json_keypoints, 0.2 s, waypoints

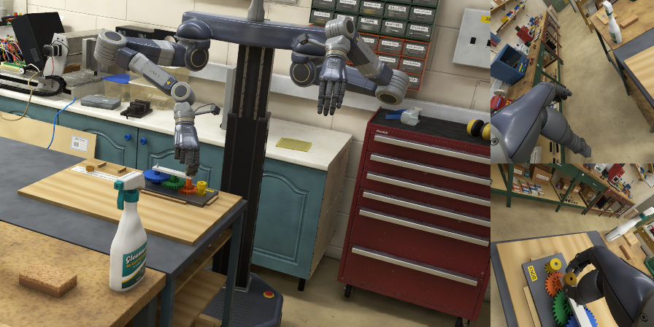R 454 -96 102, 0 0 -100, 91 42 0, 20, tips 15 30 124, 24 65 125, 6 65 125, -10 43 56, -22 42 51. L 447 277 360, 0 0 -100, -100 0 0, 96, tips 15 12 123, 21 -106 124, 4 -106 125, -13 -107 122, -28 -104 102. Base. Camera 2034 261 724, -93 -11 -34, -16 98 11
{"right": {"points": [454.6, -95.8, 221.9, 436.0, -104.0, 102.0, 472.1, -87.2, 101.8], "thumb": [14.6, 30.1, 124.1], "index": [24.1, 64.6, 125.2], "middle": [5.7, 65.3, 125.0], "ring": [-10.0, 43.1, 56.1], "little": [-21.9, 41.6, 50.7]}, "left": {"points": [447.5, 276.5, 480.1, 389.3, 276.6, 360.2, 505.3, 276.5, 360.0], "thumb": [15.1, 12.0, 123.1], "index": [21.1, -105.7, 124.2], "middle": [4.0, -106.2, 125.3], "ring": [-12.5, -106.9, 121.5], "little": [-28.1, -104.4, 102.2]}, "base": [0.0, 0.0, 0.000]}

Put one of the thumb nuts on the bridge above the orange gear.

{"right": {"points": [456.0, -95.4, 222.5, 443.1, -95.4, 102.5, 467.9, -95.0, 102.4], "thumb": [16.8, 43.6, 120.3], "index": [22.7, 57.6, 124.0], "middle": [6.4, 58.2, 122.8], "ring": [-10.1, 43.4, 56.1], "little": [-20.8, 39.8, 52.2]}, "left": {"points": [447.6, 277.0, 480.2, 389.5, 277.0, 360.2, 505.5, 277.0, 360.1]}, "base": [0.0, -0.1, 0.000]}
